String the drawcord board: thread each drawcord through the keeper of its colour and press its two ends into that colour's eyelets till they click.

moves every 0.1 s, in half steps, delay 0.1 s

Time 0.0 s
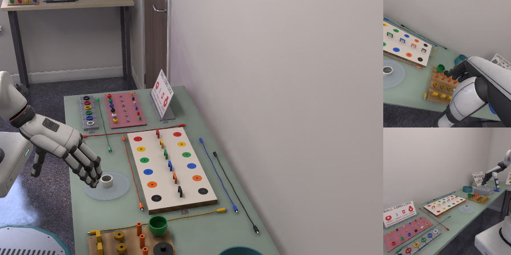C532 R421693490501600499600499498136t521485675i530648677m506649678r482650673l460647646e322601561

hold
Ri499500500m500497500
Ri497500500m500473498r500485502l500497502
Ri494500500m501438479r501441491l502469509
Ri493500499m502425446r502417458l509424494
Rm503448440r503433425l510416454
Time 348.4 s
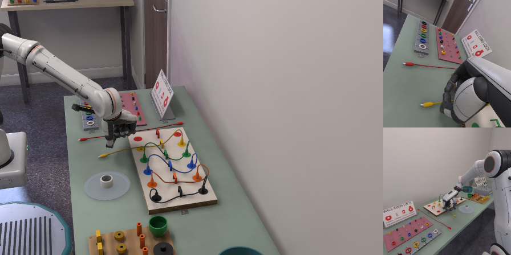C532 R436739597495600502525499597000t524555655i526575658m509561604r486557592l470555584e346641592

Rt501505497i502494496m500500499r500500499l500501499
Rt501506496i502492495m500500495r500500496l501500496
R498498499t500501499i500496498r500500496l501501496
R498500499499496502500t500499500i500499499l501500498
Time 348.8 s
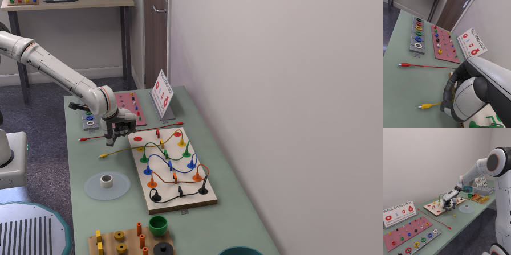C532 R437739598498600502527499596000t524558654i527574657m509562601r486557590l470556581e342639593

R495504496501492504500t500494500i499507500m500500502r500500501l500500501
R492510493501484509500t500488500i499514500m500500503r500500503l500500503
R489512488502476513500t500487500i498515500m500500503r500500503l500500503
R488516490502472515500t500492500m500500503r500500503
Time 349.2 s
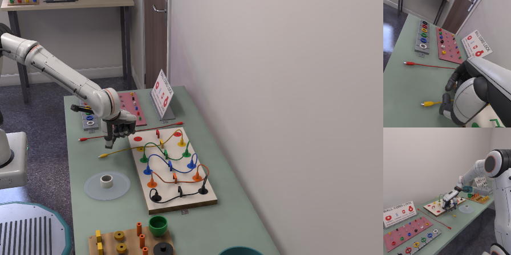C532 R435741596492600502516499599007t524546654i526587657m509562603r486557592l470556584e348642591

R488516490502472515500
R486516490501472517500
R487516488499470516500
R487516488497470516500
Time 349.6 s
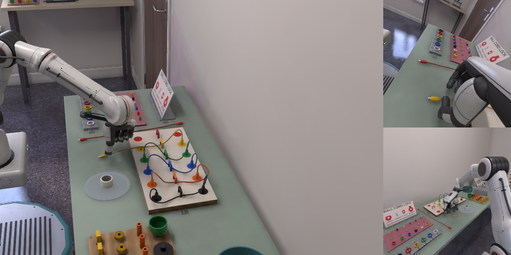C532 R431745594481598500494499600012t524543654i525591657m509562605r486557594l470556584e358648589

R486516490497472516500
R488518492497474516500
R490518493496478513500
R493518496497484510500
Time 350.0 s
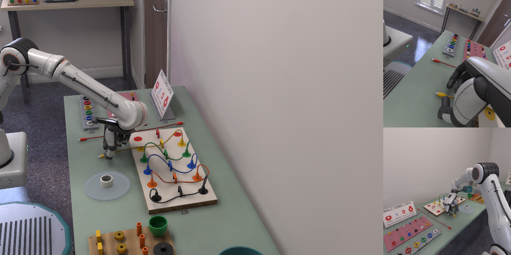C532 R429748591472596494476499597012t524543654i525591657m509562605r486557594l470556584e365652589

R494518498
R496518499499498502500
R498514501
R498508501
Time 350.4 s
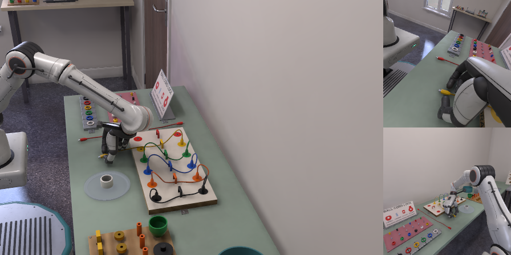C532 R428753591469595491471499596012t524543654i525591657m509562605r486557594l470556584e369655589

hold
Rt500500501
hold
Rt500501501i499500501
Rt500505500i500496500
hold
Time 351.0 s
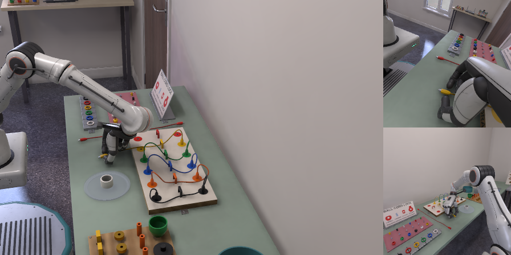C532 R428753591470595491471499596011t525544654i525590656m509562605r486557594l470556584e369655589

Ri501495500
Ri501495500
Rt499502500
Ri500495500
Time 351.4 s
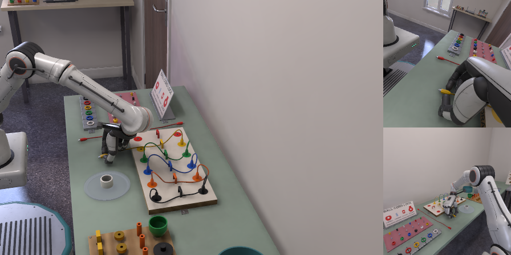C532 R428753591470595491471499596003t525548654i526584656m509562605r486557594l470556584e369655589

Rt500503501i500496501
Rt500503501i500495501
Rt500499500i500499500
Rt500504498i501495497m500500498r500501498l500500499
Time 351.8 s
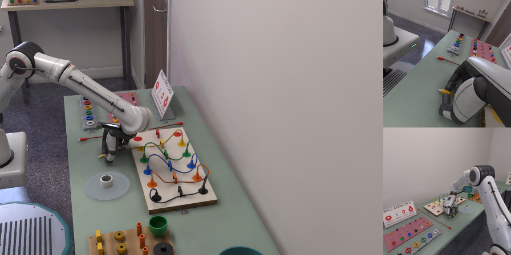C532 R428753591470595491471499596000t525550655i526580657m509562605r486557594l470556584e369655589

Rt501510495i502490494m500499495r500500496l500500496
Rt501514494i502487493r500500496l501500496
R498494499m500500495r500500496l501501496
R498486499t501510496i502491495m500500495r500500496l501501496
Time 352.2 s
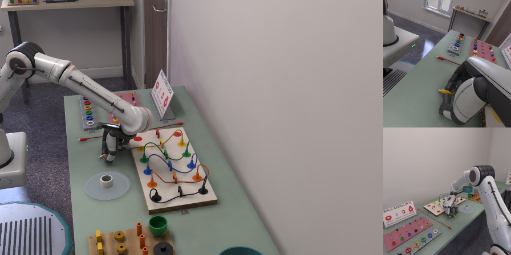C532 R428753591470595491471499596000t524552653i526579656m509561600r486557589l470556580e369655589

R500476500499502498500t501505499i501494498m500500496r500500496
R501468502501506496500t501505498m500500496r500501496l500501497
R506466508503518490500m500500496r500501496l500501497
R511468512503532482500m500500496r500501496l500501497
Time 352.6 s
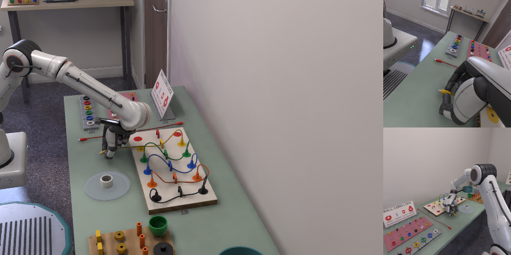C532 R429747592473596494477500597000t524551654i526579657m509561594r486558584l470558576e365652589

R514470517503542476500t501507497i501493496m500501496r499501496l500501497
R517470520502550471500t501508496i501492495
R521470521501554469500t501510496i502490495m500502498r499502498l500501499
R521472521497552468500t501511495i502489494m500502499
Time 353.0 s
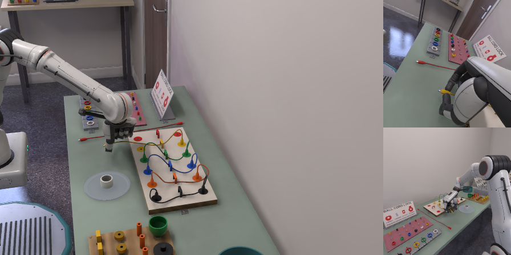C532 R434742596488599501508500600000t524551654i526579656m509562590r486558580l469559573e354645590

R519472520495552467500t502512495i503488494r500502499
R518472522491552468500t502514494i502487493r500502499
R521476521487552467500i502487493
R524482518483550466500t502514494i502486493
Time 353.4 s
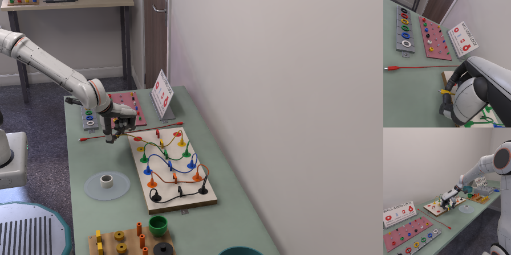C532 R441736600512599494550499586000t524552654i526579656m509564589r486561579l469559573e328635598

R522488511482542469500
R519492506483530474500
R518496503484522478500
R516498503484520483500
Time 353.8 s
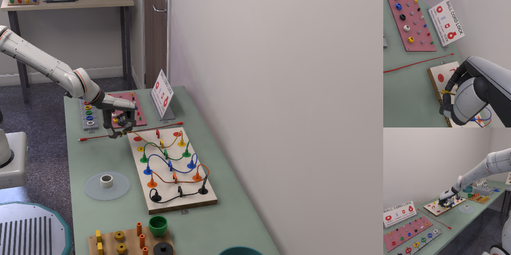C532 R446734601525595479569498572000t524552654i526578657m509564589r486561579l469559573e317634602

R511498503488516486500
R510498503490512486500
R508500500490508491500
R508500500492506493500
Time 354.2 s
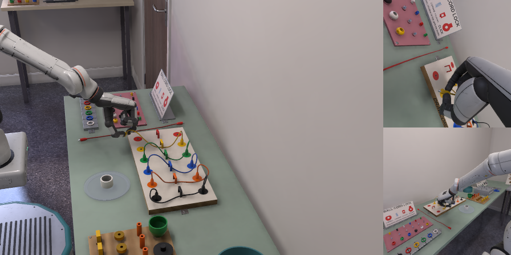C532 R449734600530590468577497564000t524552654i526578657m509564589r486561579l469559573e312634602

R506502500492506493500
R507502498492508491500t502510495i502490494m500500499l500500499
R506498500494506492500t502508497i502492496
R504498501495504494500t502507497i501493496
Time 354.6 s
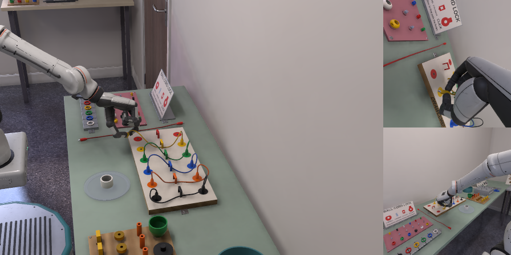C532 R451734600533586461580496559000t524551654i526579657m509564588r486561579l468559572e312634602

R504500501495504496500
R504500499t501507498
R502500499497504497500
R502500499495504496500
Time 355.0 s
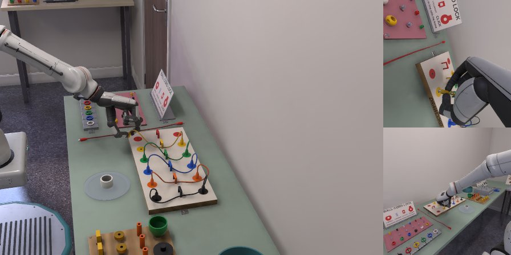C532 R452734600534584458582496557000t524551655i526579657m509564588r486561579l468559572e312634602

R502500501495504496500t502508496
R504500499497504497500t501507497i501493497
R505500497497504497500
R503500497495504496500t501507497
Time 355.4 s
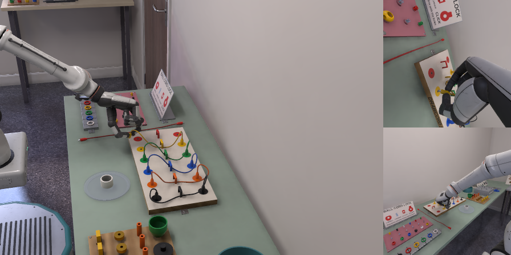C532 R453734600535582455583496555000t525551654i526579657m509564588r486561579l468559572e313634602

R502500499
R504500499497502497500
R505500497495504496500
R502500499495504496500
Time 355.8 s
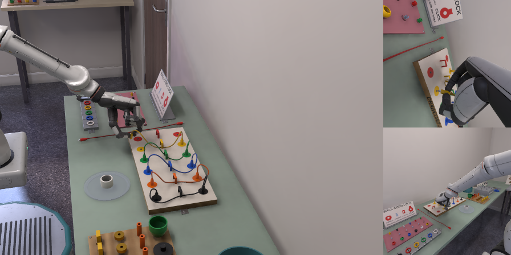C532 R454734599535580451585496553000t524551654i526579657m509564588r486561579l468559572e314634602

R502498499495504496500
R502500499
R505502497494504498500
R507500498493506496500
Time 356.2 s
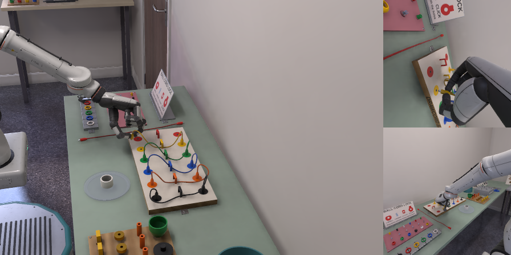C532 R454734599535578448586496551000t524551654i526579657m509564588r486561579l468559572e315634603

R509500499492506493500i502492496m500500501
R507502498492506493500i501493496
R507502498491506495500
R509500499489508495500
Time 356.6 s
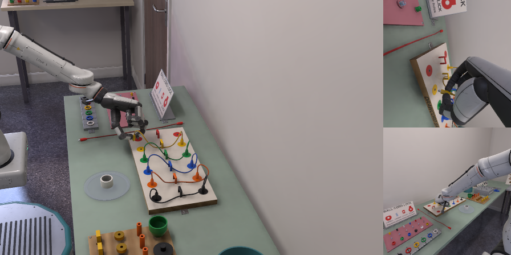C532 R456735598535573441588495547000t524551654i526579657m509564589r486561579l468559572e318634603

R507500498491506495500
R502500499l501500501
hold
Rl501500500
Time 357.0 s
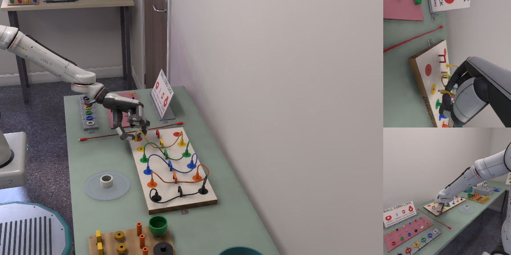C532 R458735598535569437589495544000t524551654i526579657m509564589r486561579l469559572e321634604

hold
R507504498493506496500
R523512494478518489500
R526518496474520488500
R513520500485510493500t502509496i502491495
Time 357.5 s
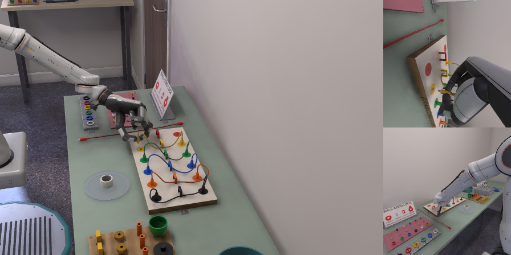C532 R461737596532560426593495536000t524551654i526579657m509564589r486561579l469559572e330636607

R502512501495502496500t502511495i502490494
R498506499t502510496i502491495
Rt501507498i501494497m500500499
hold
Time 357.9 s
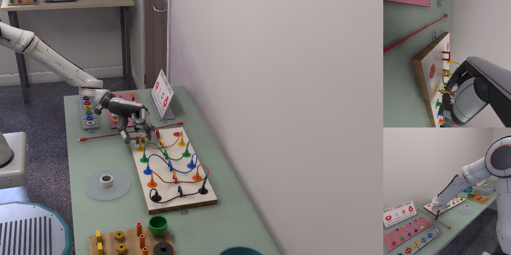C532 R462739596532557424593494535000t525551654i526579657m509564589r486561579l469559572e332636608

Rt501507497
hold
R498502499
R499506498
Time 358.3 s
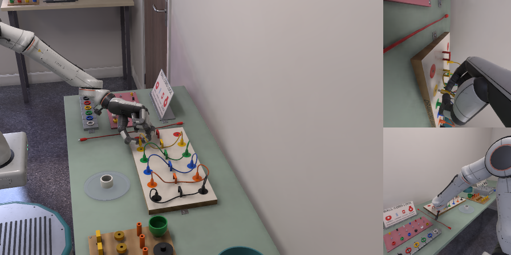C532 R462739596532557425593494535000t525551655i526579657m509564588r486561579l469559572e333636608

R499508498
R501506496
R504502495
R504502495
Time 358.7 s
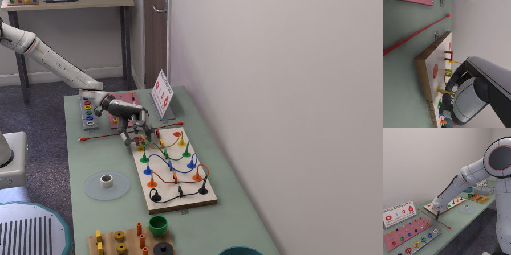C532 R462741596532557424593494535000t525551655i526579657m509564588r486561579l469559572e334637608

R504502495
R504502495
R504502495
R501502498
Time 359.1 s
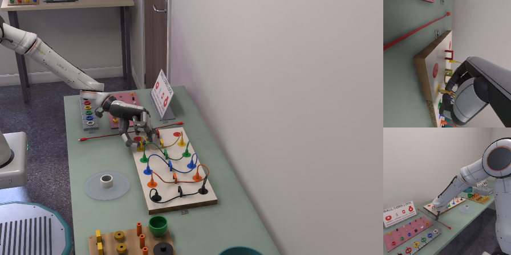C532 R463741595532557425593494535000t524551654i526579657m509564588r486561579l469559572e335637608

R496502501
R493502502t502508497i502492496m500500501
R495502503t502510496i502490495
Rt502511495i502489494
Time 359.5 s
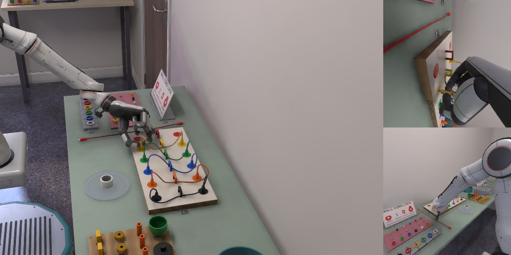C532 R462741595532557425593494535000t524551654i526579657m509564589r486561579l469559572e335637608

Rt502512494i502487493
R496502499t503514494i503486492
Rt503514494
hold
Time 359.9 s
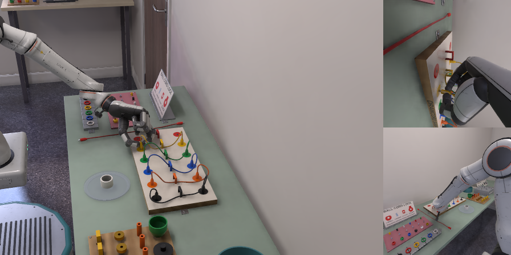C532 R462741596532557425593494535000t524552654i527579657m509564589r486561579l469559572e335637608

R498502499i502485492
Rt503521489i503478486l500500501
R496504501t504524487i504475484
R494508500t504525486i504474483
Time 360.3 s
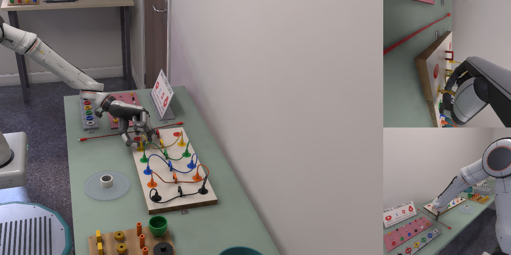C532 R462741596532557425593494535000t524553654i527579657m509564589r486561579l468559572e335637608

R494512500t505525486l501500500
R494516498
R494520498
R493522496
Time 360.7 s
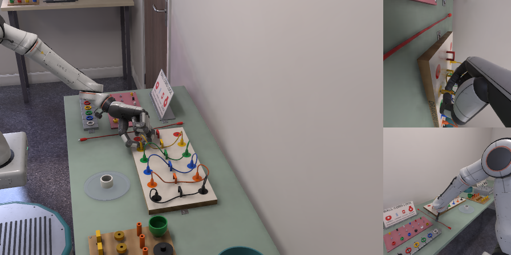C532 R462742596532557425593493535000t523553653i526579657m509564589r486561579l469559572e335637608

R491526495
R491528495
R490522499
hold
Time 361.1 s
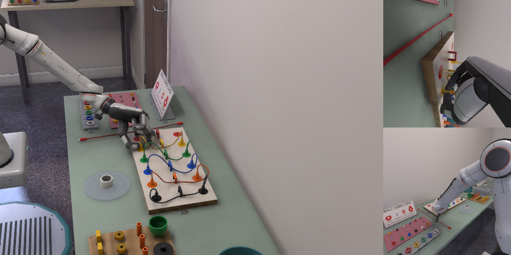C532 R462744596532557425593493535000t522554653i526579657m509564589r486561579l469559572e336637609

R490520499
hold
R490518497
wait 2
R494506498t505517491i504481489
R498496499500500500500t501505498i501494498
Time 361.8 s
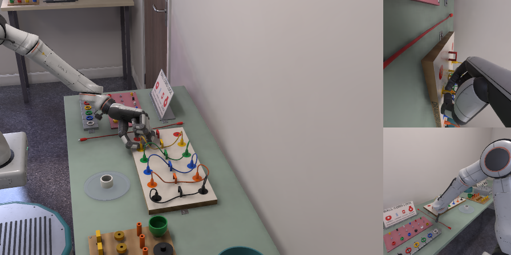C532 R462744596532558425594493535000t522554653i526579657m509564589r486561579l469559572e336637609

R498496499t500499500i501500500
Ri500501500
Rt500499499i500501499
Rt500498499i500501499
Rt500493501i499507499m500499503r500499502l500499502
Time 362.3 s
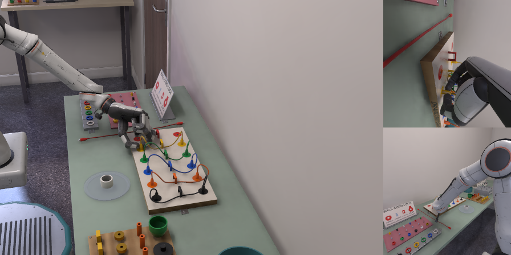C532 R462744596532558425594493535000t522551654i526582657m509564589r486561579l469559572e336637609

Rt502491501i499510499m500499508r500496505l501498505
Rt502495501i499507500m500499508r500497509l502496506
Rm499500509r500500506l501498507
Ri500499500m499499508r500500504
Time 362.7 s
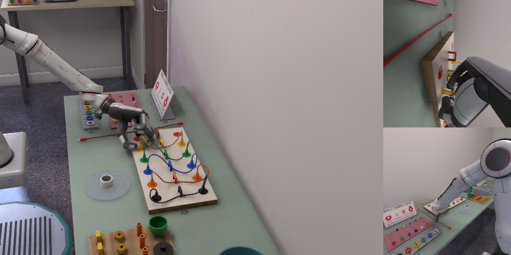C532 R462744596532558425594493535012t523543654i525591656m509562597r486558587l470556578e336637609

Rt501500500r500500503l500501504
R500498500m500500503r500500503l501500503
Rr500500503
R500498500m500500501r500500503l501499502
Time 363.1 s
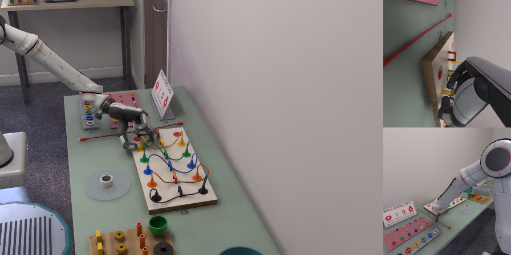C532 R462744596532558425594493535011t524543654i525590656m509562604r486558591l470556583e336637609

Rm500500501r500499502
hold
hold
R496490505t500497500i499502500
R494480513
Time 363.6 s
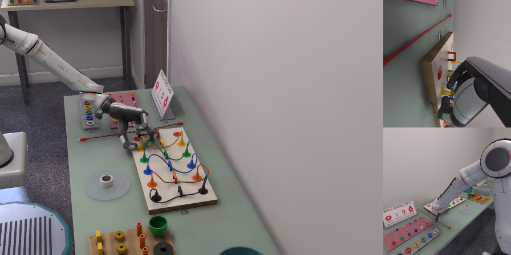C532 R462743596532558425594493535011t524543654i525590656m509561605r486557593l470555585e335637609

R493468523504502501500
R496460528506504502500
R504458528511506503500
R511466524517508507500
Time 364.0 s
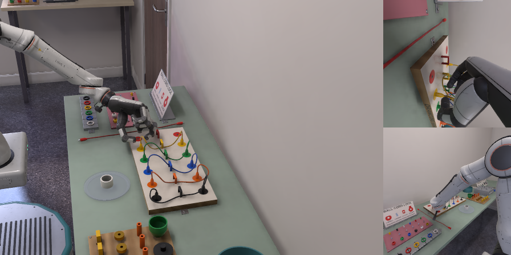C532 R461736602530560426594493533015t524541654i524592657m509562605r486557593l470555585e331636608

R514466523519508506500
R513468525519510506500
R517472528522510505500
R522478532524510505500
